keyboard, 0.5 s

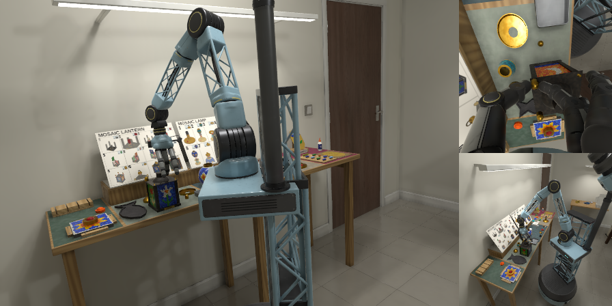R -342 346 1428, 4 100 -8, 40 -9 -91, 12, tips 0 -20 176, 30 103 172, 0 16 178, -30 103 172. Base. Camera 502, -2 20 98, 100 9 0

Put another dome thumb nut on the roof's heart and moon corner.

> e54 x12
